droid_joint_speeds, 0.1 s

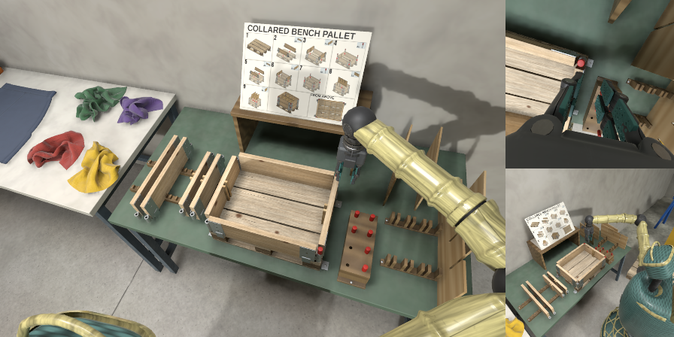R joints 139 66 49 104 -72 -90 51, 674 -467 228, 1 0 -100, -33 -94 -1, 33. Torso joints 458. Base. Camera 87 -257 1062, 60 9 -79, 1 -99 -11

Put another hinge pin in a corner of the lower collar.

[0.15, 0.45, -0.04, 0.45, -0.22, -0.15, 0.12, 0.71, -0.005, 0.000, 0.000, 0.00]
